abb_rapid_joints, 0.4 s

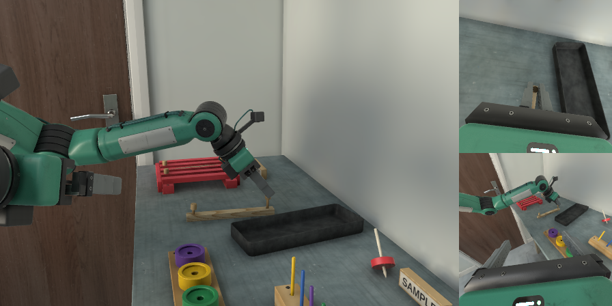R joints 2 48 -4 142 -105 54 -15, 439 -164 221, 48 79 -37, 86 -51 3, 110. L joints 51 14 -39 68 27 -68 22, 834 138 57, 60 -13 -79, -16 -99 3, 12. Torso joints 675. Base. Camera 479 -686 386, 30 92 -26, 95 -31 -2
T_ROB_R: MoveAbsJ [1.6,48.1,-3.5,142.2,-104.8,54.1,-15.5], vmax, fine, tool0;
T_ROB_R: g_MoveTo 110.0;
T_ROB_L: MoveAbsJ [51.0,14.0,-39.5,68.1,27.2,-67.6,22.0], vmax, fine, tool0;
T_ROB_L: g_MoveTo 11.5;
Set_torso [674.7];
Set_base [0.0,0.0,0.0];

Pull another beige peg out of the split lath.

T_ROB_L: MoveAbsJ [50.2,14.1,-39.6,68.1,26.8,-66.8,22.1], vmax, fine, tool0;
T_ROB_L: g_MoveTo 0.0;
